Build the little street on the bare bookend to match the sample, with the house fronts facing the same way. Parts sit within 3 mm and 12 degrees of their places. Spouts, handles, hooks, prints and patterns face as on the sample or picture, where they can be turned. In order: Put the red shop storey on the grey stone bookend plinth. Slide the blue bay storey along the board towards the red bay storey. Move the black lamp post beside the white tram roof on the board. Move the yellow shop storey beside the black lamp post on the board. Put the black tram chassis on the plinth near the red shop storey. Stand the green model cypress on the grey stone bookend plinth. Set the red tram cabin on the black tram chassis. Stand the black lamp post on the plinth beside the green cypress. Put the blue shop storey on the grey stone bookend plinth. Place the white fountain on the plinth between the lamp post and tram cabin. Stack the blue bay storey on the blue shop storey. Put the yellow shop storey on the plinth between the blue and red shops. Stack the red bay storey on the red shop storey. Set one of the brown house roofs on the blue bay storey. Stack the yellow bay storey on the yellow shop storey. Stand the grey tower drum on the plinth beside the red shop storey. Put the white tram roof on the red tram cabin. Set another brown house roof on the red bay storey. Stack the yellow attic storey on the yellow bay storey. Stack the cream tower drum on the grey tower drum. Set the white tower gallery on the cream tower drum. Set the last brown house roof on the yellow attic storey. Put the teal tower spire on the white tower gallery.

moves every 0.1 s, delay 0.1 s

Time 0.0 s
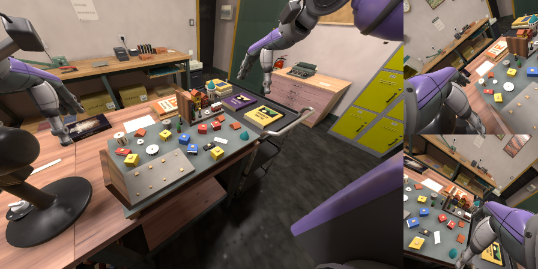C542 R541538356500600500457500590096t515488623i521606624m504606625r487607622e609500286 L432542310500600500543500410096t515512623i521394624m504394625r487393622e389518238 E475542

hold
B500499501
B500495504
B501489508
B502483513
B502479516
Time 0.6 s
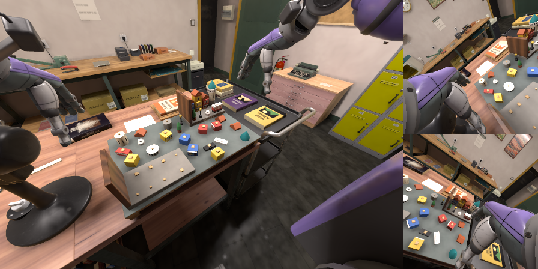C542 R541538356500600500457500590096t515488623i521606624m504606625r487607622e610500286 L432543310500600500543500410096t515512623i521394624m504394625r487393622e390518239 E475542

B502474520
B502471523
B503467526
B504464528
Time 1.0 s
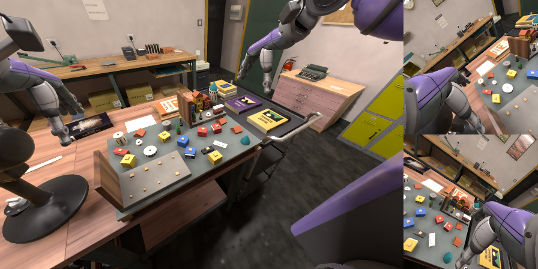C542 R541538356500600500457500590096t515488623i521606624m504606625r487607622e609500286 L432542310500600500543500410096t515512623i521394624m504394625r487393622e390518239 E475542

B504462529
B504462530
B504461530
B504462530
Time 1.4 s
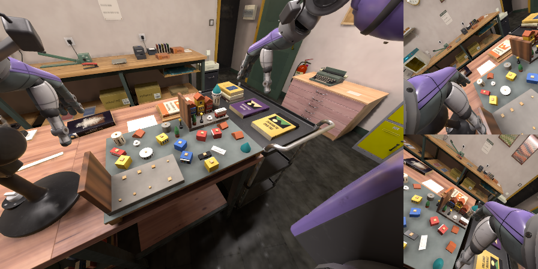C543 R541538356500600500457500590096t515488623i521606624m504606625r487607622e610500288 L432542310500600500543500410096t515512623i521394624m504394625r487393622e391518238 E475542

B503463529
B503465527
B503467525
B503472522
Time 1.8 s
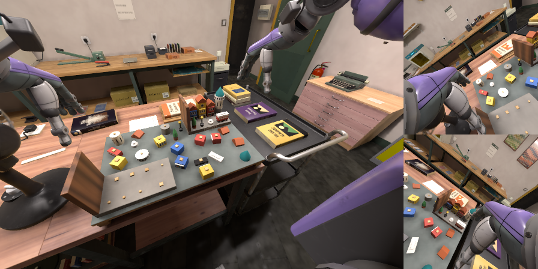C543 R541538356500600500457500590096t515488623i521606624m504606625r487607622e609500286 L432542310500600500543500410096t515512623i521394624m504394625r487393622e389518238 E475542

B502476519
B501481515
B501485512
B501491507
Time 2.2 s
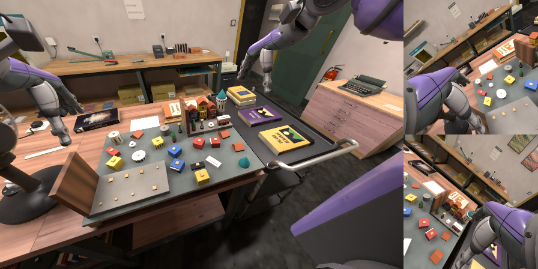C543 R541538356500600500457500590096t515488623i521606624m504606625r487607622e609500286 L432542310500600500543500410096t515512623i521394624m504394625r487393622e389518238 E475542

hold
hold
hold
hold
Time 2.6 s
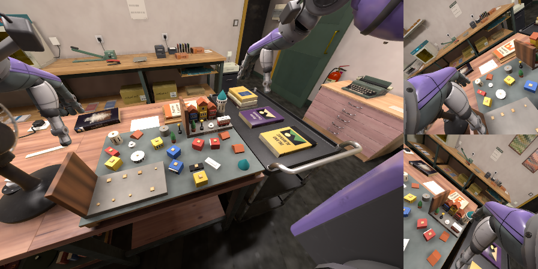C543 R541538356500600500457500590096t515488623i521606624m504606625r487607622e609500286 L432542310500600500543500410096t515512623i521394624m504394625r487393622e389518238 E475542

hold
hold
hold
hold
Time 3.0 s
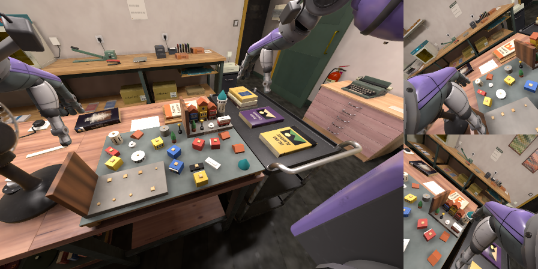C542 R541538356500600500457500590096t515488623i521606624m504606625r487607622e609500286 L432542310500600500543500410096t515512623i521394624m504394625r487393622e389518238 E475542

E509502
E532508
E562516
E585522
E591523
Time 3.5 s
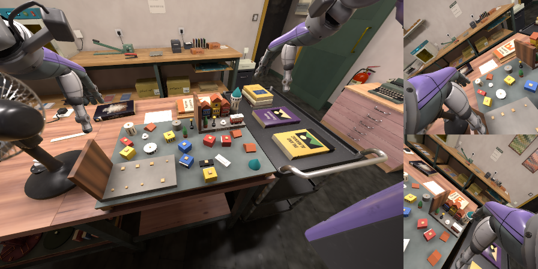C545 R564537347500600500475500597096t515488623i521606624m504606625r487607622e617499265 L448542322500600500525500403096t515512623i521394624m504394625r487393622e393517260 E486545

E572518
hold
hold
hold
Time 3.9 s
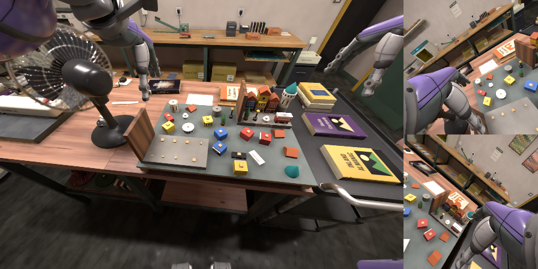C549 R589536330500600500498500600096t515488623i521606624m504606625r487607622e622498238 L471541333500600500502500400096t515512623i521394624m504394625r487393622e402516286 E499548

hold
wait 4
Li501500500r500508501
Li502500500m501500500r500538496
Li502500500m502500500r502562471
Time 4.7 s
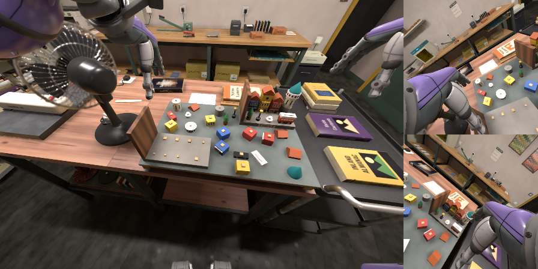C549 R590536329500600500499500600096t515488623i521606624m504606625r487607622e622498237 L472540334500600500501500400096t515512623i522395624m504394625r487400622e403516287 E500549

Lr502552450
Lr503525455
Lr501504475
hold
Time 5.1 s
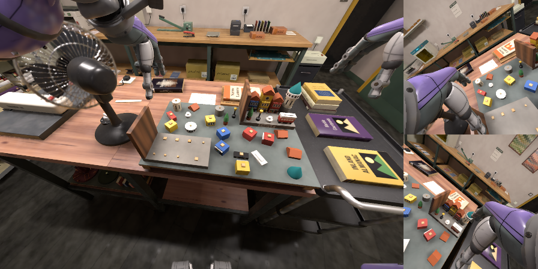C549 R590536329500600500499500600096t515488623i521606624m504606625r487607622e622498237 L472540334500600500501500400096t515512623i523394624m506394625r490461572e403516287 E500549

Lr500499496
R502501497500499500500 L502502499500502500500t500495501i500509501m500506500
R505503492500496500500 L506506497500505500500t500489501i500514501m500511500
R509505487500493500500 L511509495500508500500t500489501i501513500m500512500
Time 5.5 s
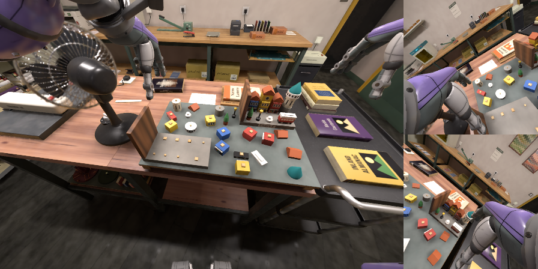C549 R591536328500600500498500600096t515488623i521606624m504606625r487607622e622499236 L473541334500600500499500400095t515509624i523401625m506398625r490460566e403516287 E500549

R513506482500491500500 L514510494500509500500t500487500i501511500m500512500
R514506480500490500500e514568501 L515511493500511500500t500488500i500511500m500512500
R513505479500489500500e507591521 L515512493500511500500t500488500i500506500m500512500e500504501
R516507474499486499500 L518517492500514500500t500495500i500504500m500505500e502509503
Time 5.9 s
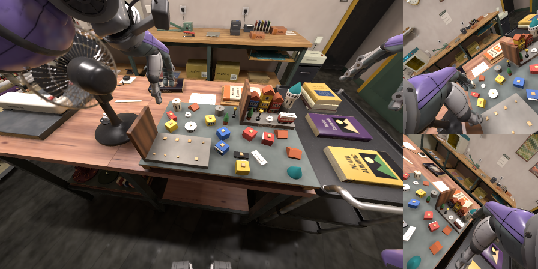C549 R596538320500600501483498599096t515488623i521606624m504606625r487607622e628528238 L479546331500600500483500401060t515491624i524417625m506416625r490459566e403518288 E500549

R523511466498483499500e490575515 L522523490500518500500t500496500i500502500m500503500
R526512461499481499500e491546495 L525528488500520500500t500494500i500504500m500503500r500500499
R526510460499481500500e495526483 L526530487500520500500t500499500i500501500m500502500r500501500
R520507470499486499500e499510481 L526530487500519500500
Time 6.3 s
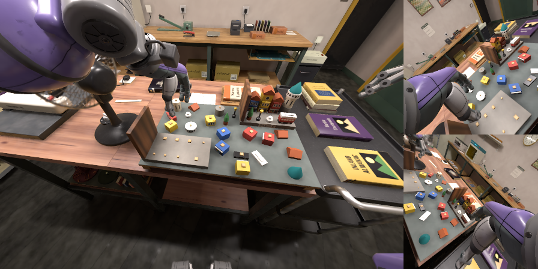C549 R604542307500600501462499593096t515488623i521606624m504606625r487607622e625549240 L487555327500600500461500408051t515486624i524420625m506419625r490460566e405523290 E500549

R514506480499491499500e500504485 L526532488499520500500t500502500
R507503491499495499500e501499491 L526530489500520499500
L525530489500520499500r500499500
R500500499499500500500 L525528487500519500500
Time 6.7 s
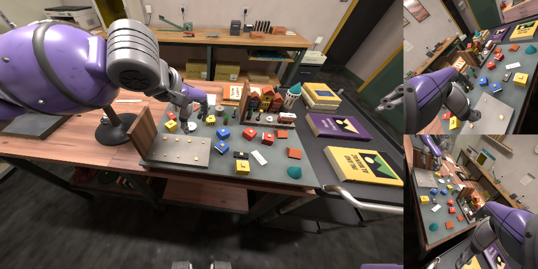C549 R609544300500600501451500587096t515488623i521606624m504606625r487607622e624553234 L499569321500600500434500425053t515487624i524420625m506420625r490460566e409532293 E500549

L526526488500519500500
L526523488500519499500
L526522488500520499500
L526518488500520500500
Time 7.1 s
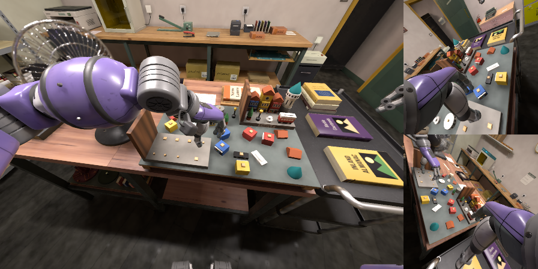C549 R609544300500600500452500588096t515488623i521606624m504606625r487607622e624553234 L508578317500600500418500443053t515487624i524420625m506420625r490459566e413537295 E500549

L526517488500520500500
L526514488500520500500
L526513487500520500500
L526510488500520500500e522503509
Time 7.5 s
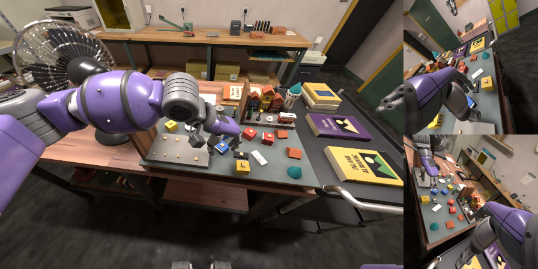C549 R609544300500600500452500588096t515488623i521606624m504606625r487607622e625553234 L521585311499600500404500472053t515487624i524420625m506420625r490459566e423542300 E500549

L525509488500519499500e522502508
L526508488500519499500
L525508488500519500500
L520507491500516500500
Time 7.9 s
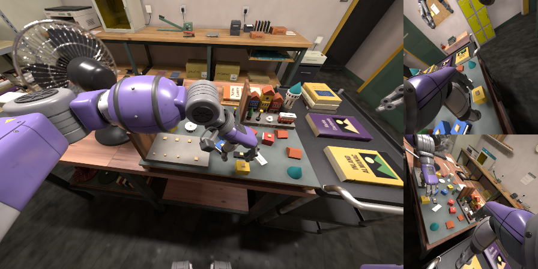C549 R609544300500600500452500588096t515488623i521606624m504606625r487607622e625553234 L531589307500600500400500499053t515487624i524420625m506420625r490459566e433543303 E500549

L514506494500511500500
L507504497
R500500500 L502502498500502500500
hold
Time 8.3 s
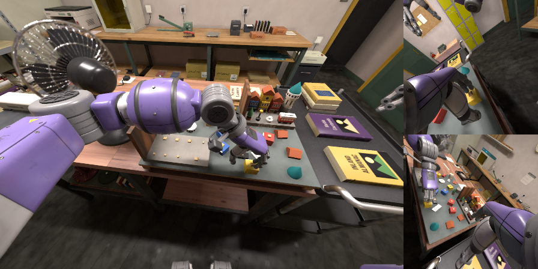C549 R609544300500600500452500588096t515488623i521606624m504606625r487607622e624553234 L535590305500600500400500509053t515487624i524420625m506420625r490459566e438545304 E500549

hold
L503499504500496500500
L507498508500491500500
L512497512500485500500
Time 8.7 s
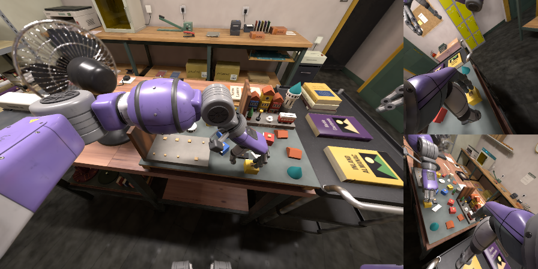C549 R609544300500600500452500588096t515488623i521606624m504606625r487607622e625553234 L536590306500600500400500506053t515487624i524420625m506420625r490459566e438545304 E500549

L516497515500482500500
L517498516500480500500
L517498517500480499500
L517498518500479499500
